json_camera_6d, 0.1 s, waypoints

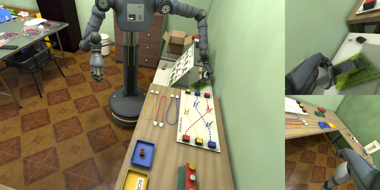R -264 -128 990, -7 74 67, 18 67 -72, 96, tips 15 -12 123, 21 106 124, 4 106 125, -13 107 122, -28 104 102. L 563 -151 1397, -12 71 69, -73 -53 42, 17, tips 11 -25 124, 16 -69 125, 6 -45 63, -10 -43 56, -22 -42 51. Base. Camera 845, 7 -74 -67
{"right": {"position": [-0.264, -0.128, 0.990], "rotation": [0.981, -0.072, 0.178, 0.180, 0.667, -0.723], "gripper": 0.096, "thumb": [0.015, -0.012, 0.123], "index": [0.021, 0.106, 0.124], "middle": [0.004, 0.106, 0.125], "ring": [-0.013, 0.107, 0.122], "little": [-0.028, 0.104, 0.102]}, "left": {"position": [0.563, -0.151, 1.397], "rotation": [-0.668, 0.454, -0.590, -0.734, -0.533, 0.421], "gripper": 0.017, "thumb": [0.011, -0.025, 0.124], "index": [0.016, -0.069, 0.125], "middle": [0.006, -0.045, 0.063], "ring": [-0.010, -0.043, 0.056], "little": [-0.022, -0.042, 0.051]}, "base": [0.000, 0.000, 0.000]}

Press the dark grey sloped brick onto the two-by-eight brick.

{"right": {"position": [-0.263, -0.128, 0.990], "rotation": [0.981, -0.072, 0.178, 0.180, 0.667, -0.723], "gripper": 0.096, "thumb": [0.015, -0.012, 0.123], "index": [0.021, 0.106, 0.124], "middle": [0.004, 0.106, 0.125], "ring": [-0.013, 0.107, 0.122], "little": [-0.028, 0.104, 0.102]}, "left": {"position": [0.563, -0.149, 1.399], "rotation": [-0.662, 0.459, -0.592, -0.740, -0.527, 0.419], "gripper": 0.022, "thumb": [0.010, -0.021, 0.124], "index": [0.015, -0.072, 0.125], "middle": [0.006, -0.045, 0.062], "ring": [-0.010, -0.043, 0.055], "little": [-0.021, -0.042, 0.051]}, "base": [0.000, 0.000, 0.000]}
